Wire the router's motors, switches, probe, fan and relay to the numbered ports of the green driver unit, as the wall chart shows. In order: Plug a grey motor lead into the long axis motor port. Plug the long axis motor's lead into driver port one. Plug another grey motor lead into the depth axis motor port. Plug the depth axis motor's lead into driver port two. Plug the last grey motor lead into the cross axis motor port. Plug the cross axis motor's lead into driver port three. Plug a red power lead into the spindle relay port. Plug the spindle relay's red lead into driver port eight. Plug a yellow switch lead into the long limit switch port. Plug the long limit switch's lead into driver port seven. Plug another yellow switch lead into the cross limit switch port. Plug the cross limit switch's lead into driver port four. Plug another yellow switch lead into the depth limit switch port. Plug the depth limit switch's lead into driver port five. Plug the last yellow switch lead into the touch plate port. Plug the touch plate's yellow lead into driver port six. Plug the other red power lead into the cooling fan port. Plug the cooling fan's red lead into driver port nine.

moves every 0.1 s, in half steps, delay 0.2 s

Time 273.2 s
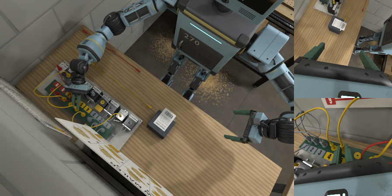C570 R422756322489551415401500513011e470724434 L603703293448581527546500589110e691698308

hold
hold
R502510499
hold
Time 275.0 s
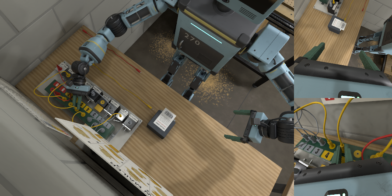C570 R422760322488549413401500514011e471726433 L603703293448581527546500589110e691698308

hold
R501498502
R502494511
R503486521
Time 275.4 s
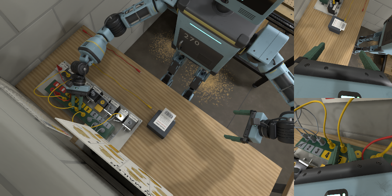C570 R422760322489550414401500513025e471726433 L603703293448581527546500589110e691698308

R505470538
R508454551
R509430556500500498500
R508410551
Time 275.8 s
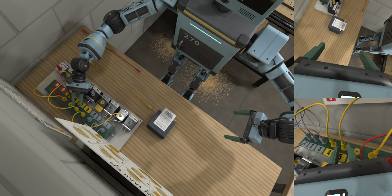C570 R423756327489551414401500513025e469724440 L603703293448581527546500589110e691698308

R508396543
R513398540
R523410557
R533428578
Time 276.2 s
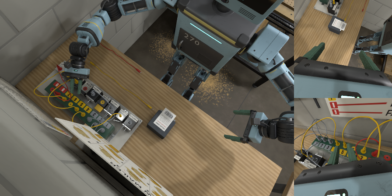C570 R424737338489551415401500513025e465716454 L603703293448581527546500589110e691698308

R540442592500500498500
R545450597
R545456597
R543458595
